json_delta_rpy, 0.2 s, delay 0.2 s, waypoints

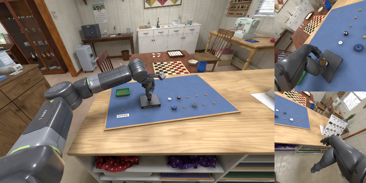R 429 -264 300, 0 0 -100, 100 0 0, 96, tips 15 -12 123, 21 106 124, 4 106 125, -13 107 122, -28 104 102. L 622 285 93, 0 0 -100, -99 -13 0, 40, tips 15 -19 124, 24 -74 125, 6 -74 125, -10 -41 64, -22 -39 59. Base. Head 31 29. Camera 160 53 492, 66 46 -60, 52 -85 -8

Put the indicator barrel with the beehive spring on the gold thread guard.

{"right": {"position": {"x": 0.0, "y": -0.3, "z": 0.6}, "rotation": {"roll": -0.1, "pitch": -0.1, "yaw": -0.1}}, "left": {"position": {"x": 15.5, "y": -25.7, "z": 60.0}, "rotation": {"roll": 0.2, "pitch": 0.1, "yaw": -0.7}, "grip": 0.39, "thumb": {"thumb_x": 0.0, "thumb_y": -2.0, "thumb_z": 0.0}, "index": {"index_x": -0.1, "index_y": 0.4, "index_z": -0.1}, "middle": {"middle_x": 0.0, "middle_y": 1.0, "middle_z": 0.0}, "ring": {"ring_x": 0.0, "ring_y": 0.9, "ring_z": 2.2}, "little": {"little_x": 0.8, "little_y": -0.1, "little_z": 0.9}}, "base": {"forward": 0.6, "left": 0.2, "turn_left": 0.0}, "head": {"pan": -0.6, "tilt": -0.2}}
